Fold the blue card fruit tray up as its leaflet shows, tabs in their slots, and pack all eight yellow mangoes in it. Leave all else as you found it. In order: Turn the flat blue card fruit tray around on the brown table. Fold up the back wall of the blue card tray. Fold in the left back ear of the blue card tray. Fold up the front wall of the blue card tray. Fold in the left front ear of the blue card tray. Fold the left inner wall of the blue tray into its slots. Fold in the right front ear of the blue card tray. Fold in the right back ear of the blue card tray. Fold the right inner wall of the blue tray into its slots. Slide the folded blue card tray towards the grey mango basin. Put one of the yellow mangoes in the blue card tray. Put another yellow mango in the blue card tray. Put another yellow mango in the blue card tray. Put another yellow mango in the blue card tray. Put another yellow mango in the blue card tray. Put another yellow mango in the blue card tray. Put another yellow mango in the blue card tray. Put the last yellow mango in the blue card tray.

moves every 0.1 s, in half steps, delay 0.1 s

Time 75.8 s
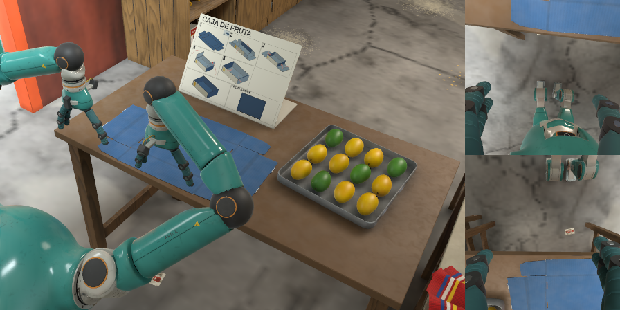C541 R469711478500600500412500548126t500425646i512574647m488574647e511688427 L407714520500600501588500452126t500575645i512426647m488426647e340686535

hold
B505502495
B516507481
B531513464
B542518451
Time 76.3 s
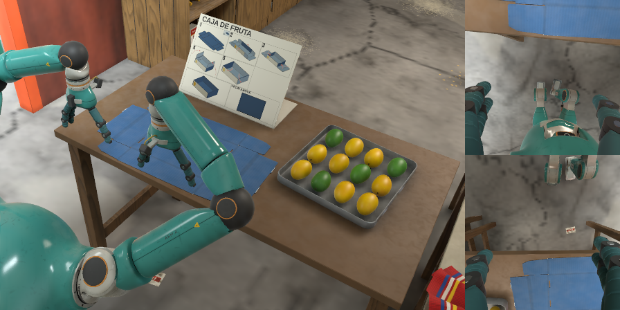C541 R472710478500600501414500551126t500425646i512574647m488574647e511688427 L411714523500600501586500449126t500575645i512426647m488426647e343686539

B547520446
B546519447
B538516456
B525510471
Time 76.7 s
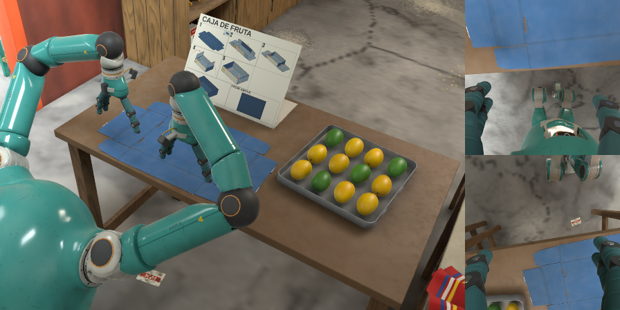C541 R484711485500600500423500564126t500425646i512574647m488574647e514688427 L431715539500600501577500436126t500575645i512426647m488426647e365686564

hold
hold
hold
hold
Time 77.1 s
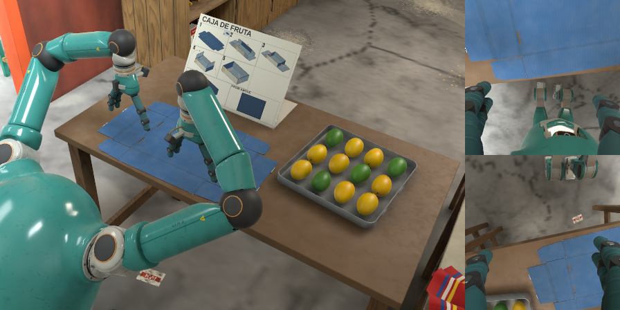C541 R487711485500600500425500566126t500425646i512574647m488574647e515688427 L435714541500600501575500433126t500575645i512426647m488426647e374686571

hold
hold
hold
L507518550501496496500
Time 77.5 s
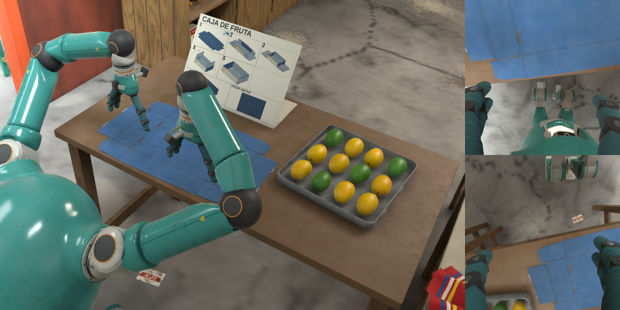C541 R487711486500600500425500566126t500425646i512574647m488574647e515688426 L435714541500600501575500434126t500575645i512426647m488426647e373686571

L516538600503492493500
L517546621503492493500
L516544619503492491500e472536524
L516542617503492491500e474530518
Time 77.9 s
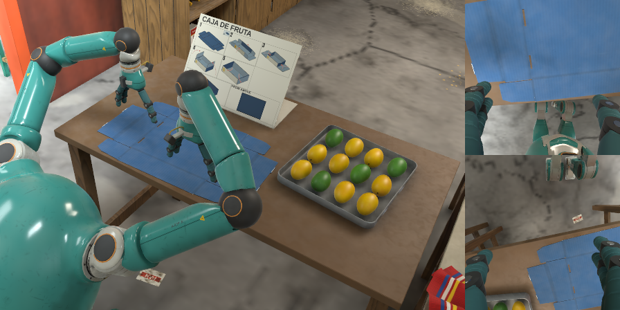C541 R487711486500600500425500566126t500425646i512574647m488574647e515688427 L438722562505600502578497437126t500575645i512426647m488426647e369693576

L516542617503490491500
L518544618505490491500
L517544620506492489500
L518544618504492489500
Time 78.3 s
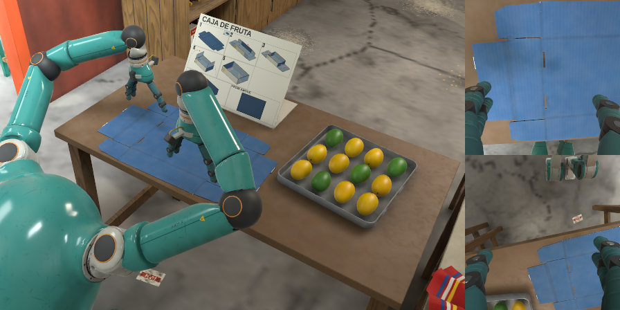C541 R487711486500600500425500566126t500425646i512574647m488574647e515688427 L442731587511599505582493443126t500575645i512426647m488426647e366700579

L516544617503492491500
L516546611505492491500
L517550598505492491500
L511560562e508524507
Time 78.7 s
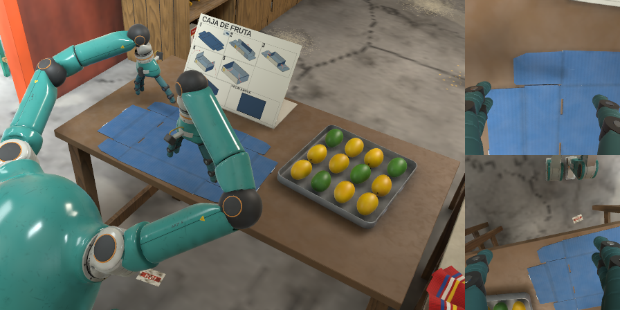C541 R487711486500600500425500566126t500425646i512574647m488574647e515688427 L445741612517598507585489448126t500575645i512426647m488426647e368707582

L505570527503498499500e493520506
L502558507e487518506
L502542501e490516505
L503518499501500498500e490512503
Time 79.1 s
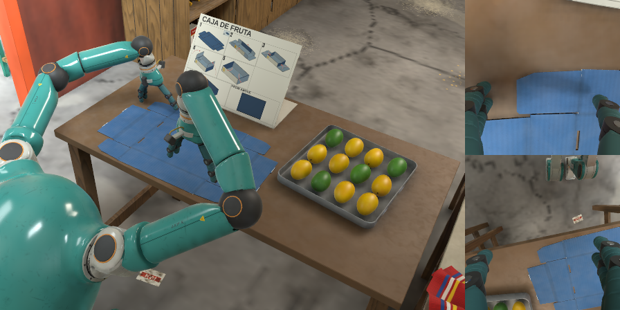C541 R487711486500600500425500566126t500425646i512574647m488574647e515688427 L447754618519598509585488449126t500575645i512426647m488426647e369712583

Le497504501
hold
Lm500502501
L497508501
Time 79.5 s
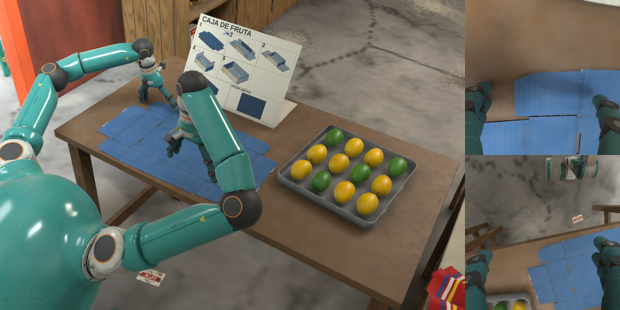C541 R487711486500600500425500566126t500425646i512574647m488574647e515688427 L447755618518598510585489449126t500575645i512426647m488425646e369712584

L492506493
L485506484m500502501
L475504469m500503501
L464504459
